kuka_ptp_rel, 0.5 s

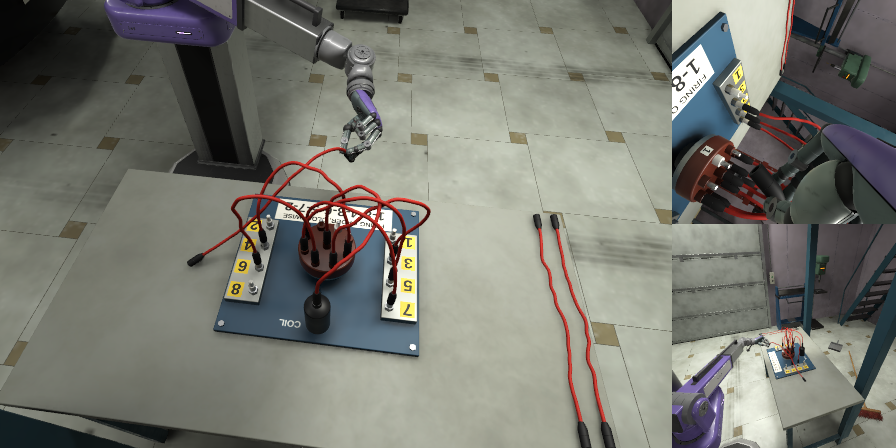R joints -68 79 184 -80 -60 16, 506 607 195, 81 -49 -31, 52 86 0, 7, tips 18 36 122, 24 61 123, 5 56 123, -8 28 65, -16 31 56. Torso joints 715. Base. Camera 1147 644 823, -57 -5 -82, -12 99 2

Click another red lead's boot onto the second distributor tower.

PTP_REL {A1 6.74, A2 -4.32, A3 79.6, A4 -17.80, A5 5.40, A6 4.37}
GRIP(0.0)
